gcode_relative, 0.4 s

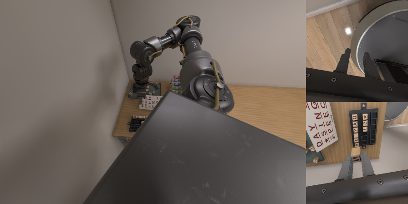R 363 -351 1077, 8 13 -99, -60 80 6, 19. L 73 254 480, 0 0 -100, 0 -100 0, 30. Base. Head -58 53. Camera 90 -63 1572, 32 -51 -79, -85 -53 0

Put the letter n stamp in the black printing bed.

T1 G91 G1 X-5.8 Y40.0 Z-85.7 A-2.0 B-1.3 C-6.0 S8.8
